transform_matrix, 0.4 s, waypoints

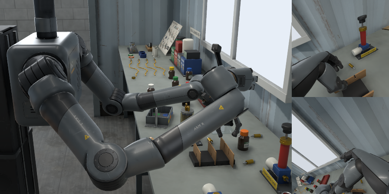R 614 -65 403, -8 97 -22, 100 7 -7, 96, tips 17 -13 122, 29 106 123, 6 107 125, -18 107 121. L 683 136 106, 3 -29 -96, -100 -5 -2, 40, tips 17 -19 124, 26 -75 125, 6 -75 124, -13 -40 67. Base. Camera 305 -1102 692, 4 94 -33, 100 -5 0
right matrix: 0.051 0.995 -0.083 0.614 0.223 0.069 0.972 -0.065 0.973 -0.068 -0.219 0.403; gripper: 0.096; thumb: 0.017 -0.013 0.122; index: 0.029 0.106 0.123; middle: 0.006 0.107 0.125; ring: -0.018 0.107 0.121
left matrix: 0.038 -0.999 0.030 0.683 -0.956 -0.045 -0.290 0.136 0.291 -0.017 -0.957 0.106; gripper: 0.040; thumb: 0.017 -0.019 0.124; index: 0.026 -0.075 0.125; middle: 0.006 -0.075 0.124; ring: -0.013 -0.040 0.067
base: 0.000 0.000 0.000

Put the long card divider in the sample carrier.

right matrix: 0.051 0.995 -0.083 0.614 0.223 0.070 0.972 -0.065 0.974 -0.068 -0.218 0.403
left matrix: 0.044 -0.999 0.010 0.680 -0.955 -0.045 -0.292 0.135 0.292 0.004 -0.956 0.101; index: 0.026 -0.074 0.125; middle: 0.006 -0.076 0.124; ring: -0.013 -0.040 0.066
